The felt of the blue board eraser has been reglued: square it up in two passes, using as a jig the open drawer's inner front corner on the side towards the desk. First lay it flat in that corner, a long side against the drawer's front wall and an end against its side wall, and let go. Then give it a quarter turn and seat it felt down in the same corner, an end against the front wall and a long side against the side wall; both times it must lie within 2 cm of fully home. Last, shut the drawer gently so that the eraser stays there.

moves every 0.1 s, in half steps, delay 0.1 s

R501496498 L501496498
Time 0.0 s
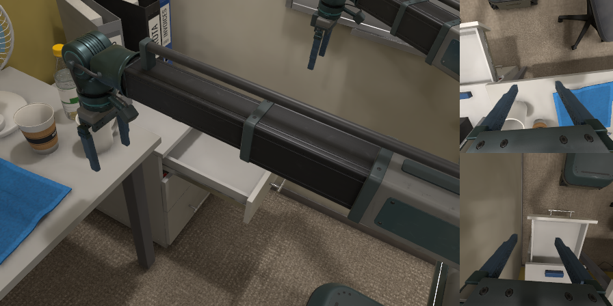C546 R578651499500600500448500414080e590589476 L446651391499600500449499414080e469589379

R489496499500506500500 L507496496
R471496502500512500500 L516496491
R450496506501522502500 L528496483502500499500
R431496508501532502500 L539496476
R421496509499536502500 L546496472
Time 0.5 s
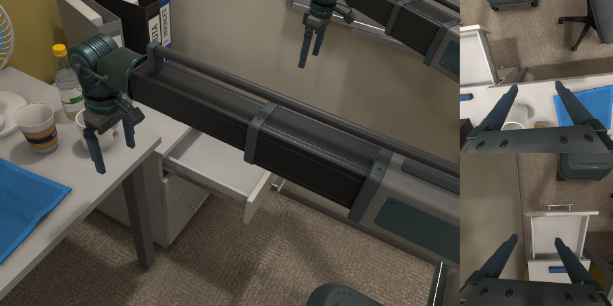C546 R570651500500600500438499421080e585589477 L450651389500600500449500414080e472589377

R415496508499538502500 L548496471
R414496511499540502500 L548496471
R413496509499540502500 L548496471
R413496509499540502500 L544496472
R415496510499538502500 L541496476
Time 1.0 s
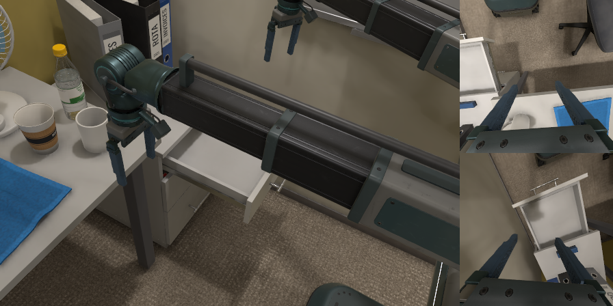C546 R547651503498600499415498448080e565589482 L463651382500600500449500414080e484589369

R414496511499538502500 L534496480
R413496509499540504500 L525496484
R415496508499540504500 L514496490
R414496511501540504500 L507496496
R414496513501540502500
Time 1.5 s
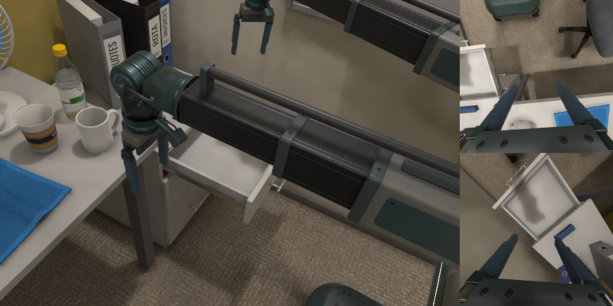C546 R524651506495600499402495482080e545589486 L469651378500600500449500414080e492589365

R414496511499538502500
R414496511499538504500
R415496508501540504500
R415496510501540504500 L501496498
R414496511501538504500
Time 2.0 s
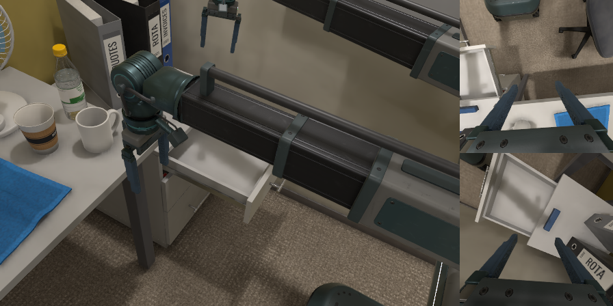C546 R501651509494600501402494518080e525589490 L469651378500600500449500414080e492589365

R418496512501538502500
R426494509501534502500
R440494507501528502500
R459494504501520502500
R478496502501510502500
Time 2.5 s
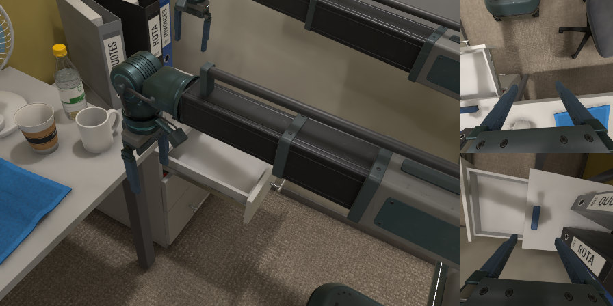C546 R481651512493600504412492546080e506588492 L469651378500600500449500414080e492588365

R492496500501504502500
hold
hold
hold
hold
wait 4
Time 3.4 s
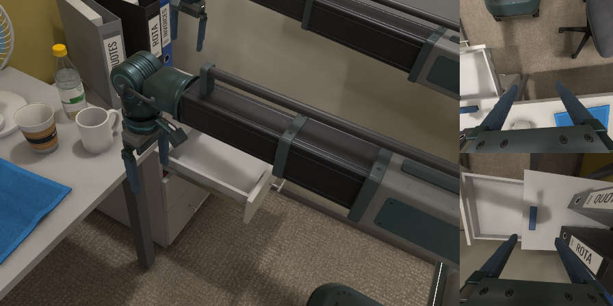C546 R479651512492600504413491549080e503588492 L469651378500600500449500414080e492588365

R501502498e498506499 L502502499e499506502
R501512498e498516499 L501512498e499516502
R500522500e498528499 L501524498e498528501
R500532500e496536501 L501532498e496536501
R502540499e496542501 L502542499e497542503
R502550499e496546501 L502550499e497546503
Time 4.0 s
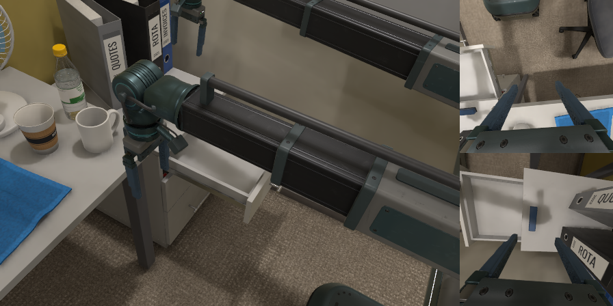C546 R479656512492600504413491549080e503594492 L469656378500600500449500414080e492594365

R502554499e496546501 L502556499e497546503
R502556499e496546501 L502556499e497546503
R501552498e498544499 L500554500e497544503
R501554498e498544499 L499556498e497544503
R499554498e496544499 L501556498e496544501
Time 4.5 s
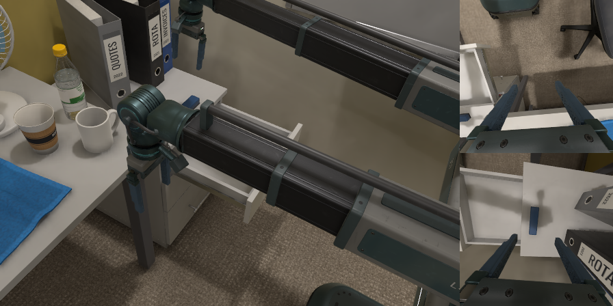C546 R479669512493600504413492549080e503606492 L469669378500600500449500414080e492606365

R500554500e496544501 L501554498e498544501
R502554499e498544501 L502554499e497544503
R502552499e498544501 L502554499e497544503
R502552499e498546501 L502554499e497546503
R502554499e498544501 L500556500e497544503
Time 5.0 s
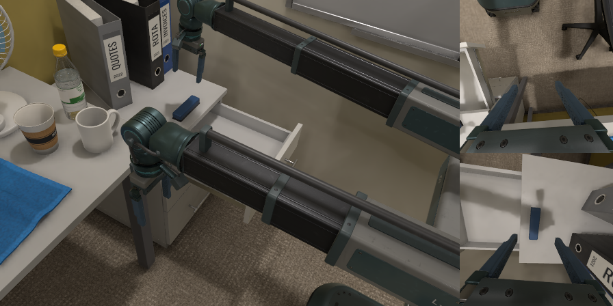C546 R479681512493600504413492549080e503619492 L469682378500600500449500414080e492619365

R502552499e498546501 L500554500e497546503
R500554500e498546499 L502554499e497546503
R499552498e498546499 L501554498e498546501
R501552498e498544499 L501554498e496544501
R501554498e498546499 L499554498e497546503
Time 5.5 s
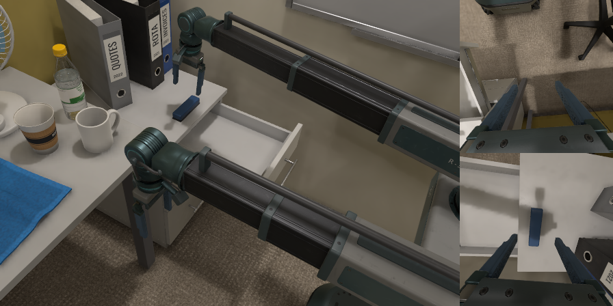C546 R479694512493600504413492549080e503631492 L469694378500600500449500414080e492631365

R502552499e498544501 L500554500e497544503
R500548500e498546501 L500550500e497546503
R500540500e500544500 L502540499e499544502
R502528499e499532498 L502528499e499532502
R502510499e499516498 L502512499e499516502
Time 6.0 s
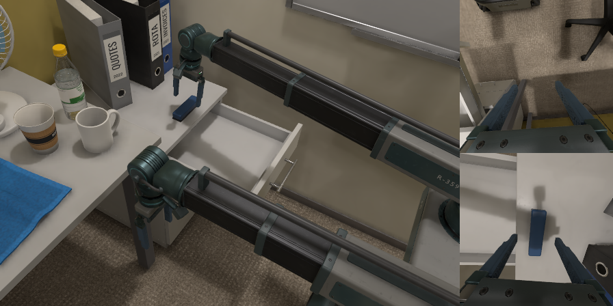C546 R479706512492600504413491549080e503643492 L469706378500600500449500414080e492643365

hold
hold
hold
R502506499e498510499 L499506498e496510501
R502520499e498526499 L499522498e496526501
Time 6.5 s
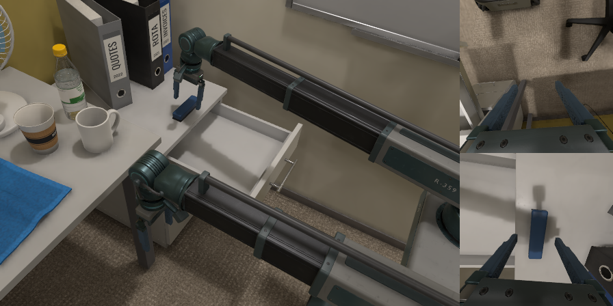C546 R479708512492600504413491549080e503645492 L469708378500600500449500414080e492645365

R500532500e498536499 L502534499e499536502
R500530500e498534499 L502532499e499534502
R501518498e498522499 L502518499e499522502
R501502498
hold
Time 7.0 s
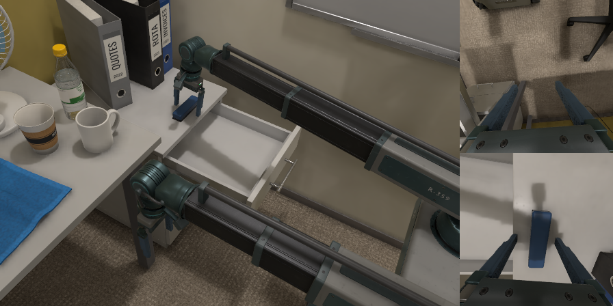C546 R479716512492600504413491549080e503653492 L469716378500600500449500414080e492653365

hold
hold
R502494501502500499500
R503494503502500499460
R502496501500500500460
R502496501500502500460
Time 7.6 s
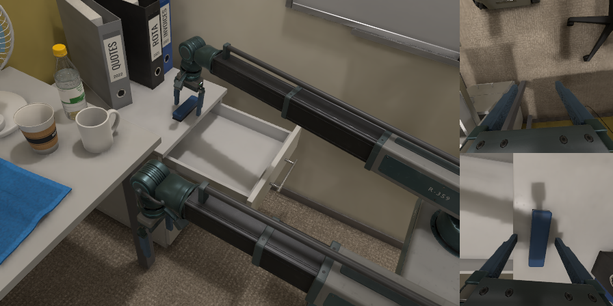C546 R479715513492600505413491549080e503652492 L469715378500600500449500414080e492652365

hold
R500496500500500500460
R499496498500498500460
R499496498500500500460
R501496498500500500460
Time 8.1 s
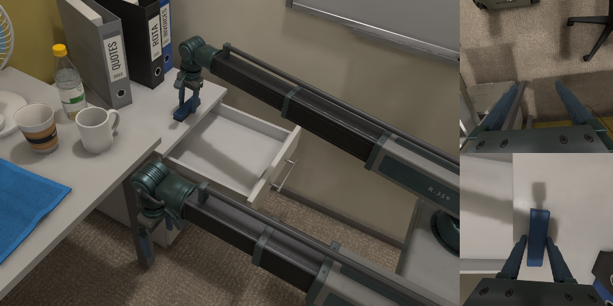C546 R479715513493600505413491549040e503652492 L469715378500600500449500414080e492652365

R502496499
hold
hold
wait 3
R505496496499500498507
R510496493499500496500
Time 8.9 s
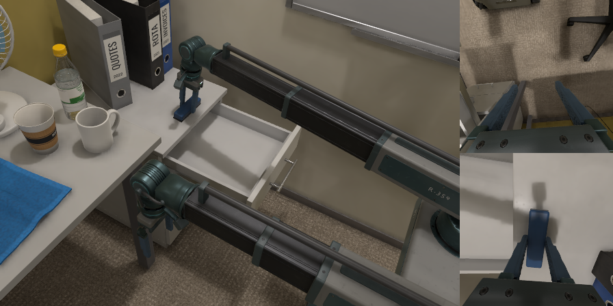C546 R480715513493600504413492549035e503652492 L469715378500600500449500414080e492652365

R518496489496500493500
R523496487495500489500
R518496491495500491500
R512496492496500495507
hold
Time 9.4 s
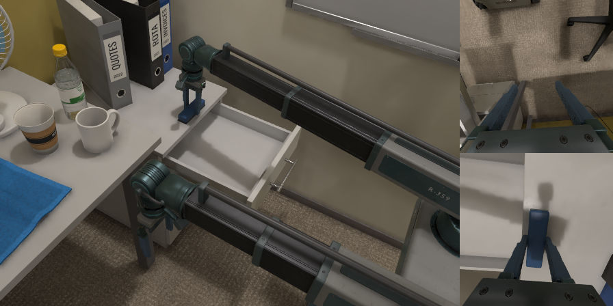C546 R484716510500600501413499549035e503652492 L469715378500600500449500414080e492652365

hold
hold
R500492500 L500492500
R502482499e498488501 L500484500e497488503
R502474499e498480501 L502476499e497480503
R502476499e498480501 L501476498e498480501
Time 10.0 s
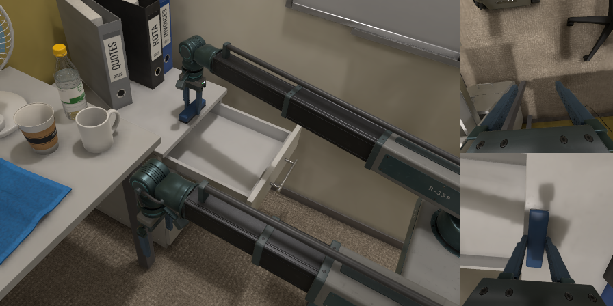C546 R484715510500600500413500549035e503651492 L469714378500600500449500414080e492651365

hold
R499494498
hold
hold
hold
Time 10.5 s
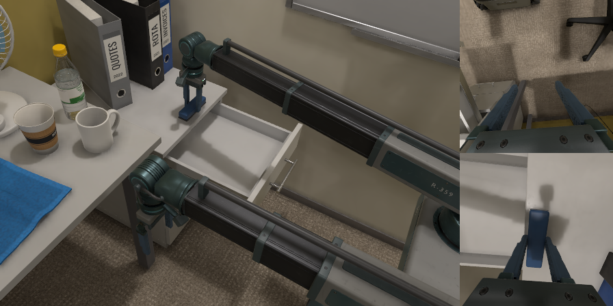C546 R484712510500600500413500549035e503649492 L469712378500600500449500414080e492649365

R516494483500500500490
R531494464
R550494442
R560496428
R569496421
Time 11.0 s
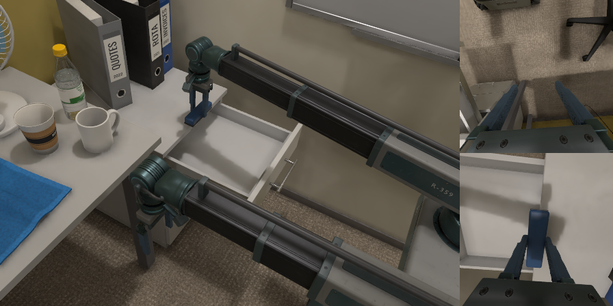C546 R491712501500600500413500549035e509649486 L469712378500600500449500414080e492649365

R570496419
R570496419
R569496417
R569496417
R568496420
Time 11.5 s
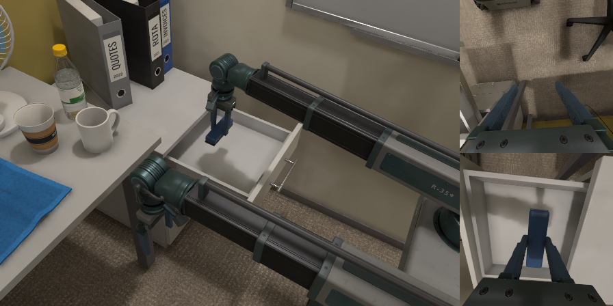C546 R510712480500600501413500549035e528649465 L469712378500600500449500414080e492649365

R568496420
R568496420
R563496425
R557498433
R544498450
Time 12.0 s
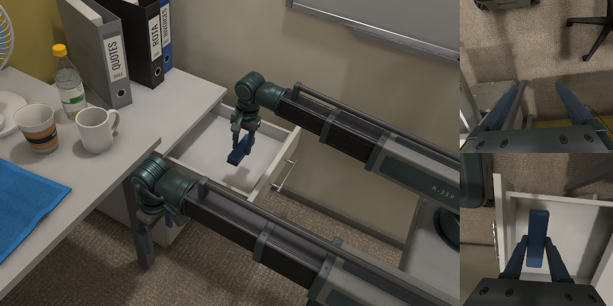C546 R527712459500600501413500549035e546649444 L469712378500600500449500414080e492649365

R530498466
R514498483
hold
hold
hold
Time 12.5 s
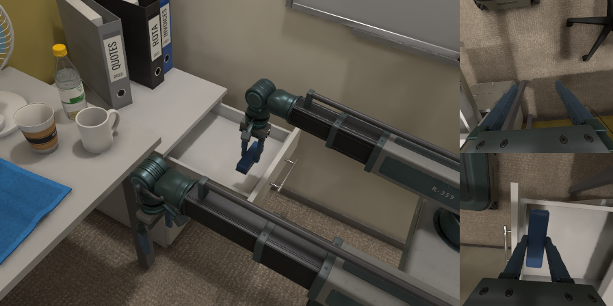C546 R532712453500600500413500549035e553649437 L469712378500600500449500414080e492649365

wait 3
R501500498 L502500499
R501510498e500514500 L502512499e499514502
R502526499e500528500 L500526500e499528502
R500540500e501540502 L500540500e497540503
R500550500e501546502 L500550500e499546502
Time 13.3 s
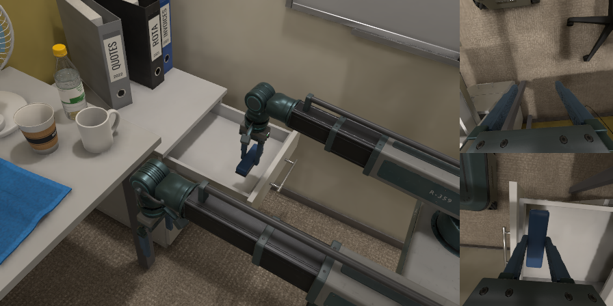C546 R532716453500600500413500549035e553652437 L469716378500600500449500414080e492652365

R502556499e500546500 L502558499e499546502
R502556499e500546500 L502556499e499546502
R502556499e500546500 L502556499e498546501
R500556500e500546500 L500556500e498546501
R500556500e500546500 L500556500e498546501
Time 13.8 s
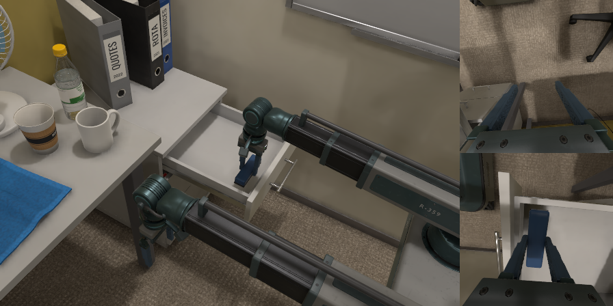C546 R532729453500600500413500549035e553664437 L469729378500600500449500414080e492664365

R500554500e500544500 L499554498e498544501
R501556498e500546500 L501556498e498546501
R501550498e500544500 L502550499e498544501
R502538499e500542500 L502538499e499542502
R500522500e500524500 L500522500e499524502
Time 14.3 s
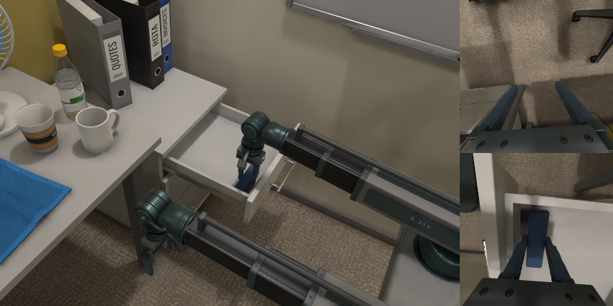C546 R532741453500600500413500549035e553677437 L469741378500600500449500414080e492677365

hold
hold
hold
hold
R501496498498500499500
R502496493496500495500
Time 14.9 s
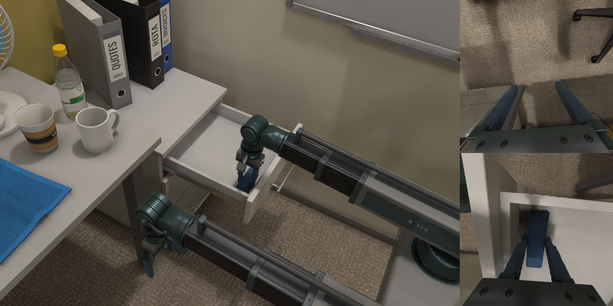C546 R532743453500600500413500549035e552680437 L469743378500600500449500414080e492680365

R504496491495500491500
R505494488495500489500
R505494490493500492500
R504494493496500493500
hold
